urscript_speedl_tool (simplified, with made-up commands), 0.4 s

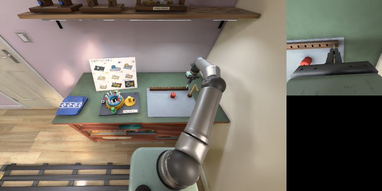R 436 623 678, 0 100 0, 100 0 4, 4. Base. Head 0 50. Camera 724, 0 77 64, 100 0 0

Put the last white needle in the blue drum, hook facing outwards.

speedl(in_tool([-0.002, -0.011, -0.087, 0.00, 0.00, -0.02]), a=5)
rq_move(255)
set_base([0.000, 0.000, 0.000])
set_head([0.00, 0.00])
